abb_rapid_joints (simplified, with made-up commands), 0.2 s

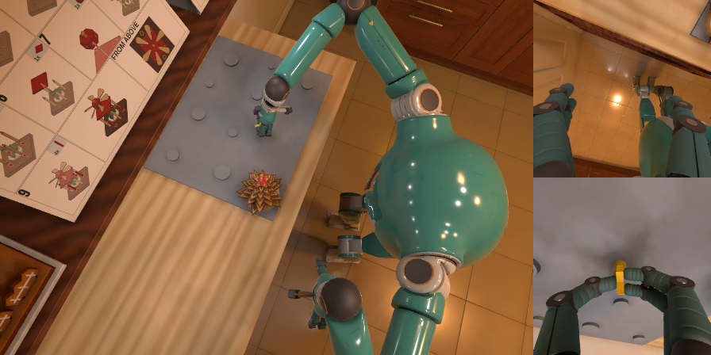R joints 131 78 -115 112 94 -54 -48, 526 -243 38, 21 6 -98, -27 96 0, 5, tips 0 -14 131, 12 9 131, -12 8 131. L joints 79 93 -11 130 -57 114 -22, 325 296 229, 1 1 -100, 0 -100 -1, 126, tips 0 75 145, 12 -74 147, -12 -74 147. Torso joints 397. Base. Camera 468 273 1058, 1 -31 -95, -100 -10 2
T_ROB_R: MoveAbsJ [130.5,77.8,-115.4,112.2,93.7,-54.5,-47.6], v10, fine, tool0;
T_ROB_R: g_MoveTo 5.0;
T_ROB_R: Set_thumb [0.0,-13.6,130.8];
T_ROB_R: Set_index [11.5,8.7,131.4];
T_ROB_R: Set_middle [-11.5,8.5,131.4];
T_ROB_L: MoveAbsJ [79.1,93.1,-11.4,129.9,-57.4,114.3,-21.9], v10, fine, tool0;
T_ROB_L: g_MoveTo 126.1;
T_ROB_L: Set_thumb [0.0,75.1,145.4];
T_ROB_L: Set_index [11.5,-74.0,146.6];
T_ROB_L: Set_middle [-11.5,-74.0,146.6];
Set_torso [396.6];
Set_base [0.0,0.0,0.0];

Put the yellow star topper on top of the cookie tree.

T_ROB_R: MoveAbsJ [130.7,77.9,-115.2,112.2,93.9,-54.8,-47.7], v10, fine, tool0;
T_ROB_R: g_MoveTo 0.0;
T_ROB_R: Set_thumb [0.0,-9.6,127.8];
T_ROB_R: Set_index [11.5,6.7,129.4];
T_ROB_R: Set_middle [-11.5,6.5,129.4];
Set_base [-0.1,0.0,0.0];
